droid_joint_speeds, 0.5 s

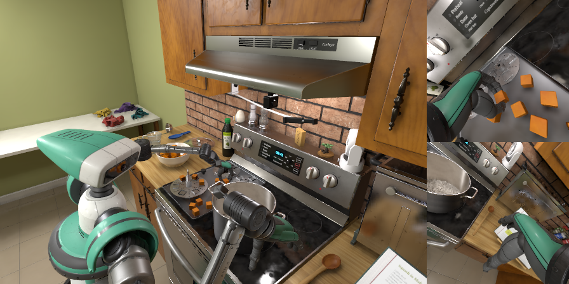R joints -50 80 110 105 95 -105 6, 330 -497 284, 0 0 -100, 100 0 0, 96, tips 15 -12 123, 21 106 124, 4 106 125, -13 107 122, -28 104 102. L joints 100 34 -91 81 66 -63 48, 654 109 39, 0 0 -100, -99 11 0, 22, tips 15 -28 124, 24 -65 125, 6 -65 125, -10 -40 65, -21 -39 59. Torso joints 231. Base. Camera -17 -777 784, 51 75 -42, 82 -57 -3

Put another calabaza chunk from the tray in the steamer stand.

[0.00, 0.00, 0.00, 0.00, 0.00, 0.00, 0.00, 0.00, 0.000, 0.000, 0.000, 0.000, 0.000, 0.000, 0.000, 0.000, 0.000, 0.000, 0.000, 0.000, 0.000, 0.000, 0.000, 0.17, 0.43, 0.01, 0.87, -0.06, -0.37, 0.50, 0.94, -0.001, -0.011, -0.005, 0.000, 0.008, -0.004, 0.000, 0.010, -0.005, 0.000, 0.000, -0.007, 0.000, 0.000, -0.006, 0.001, 0.000, 0.000, 0.000]
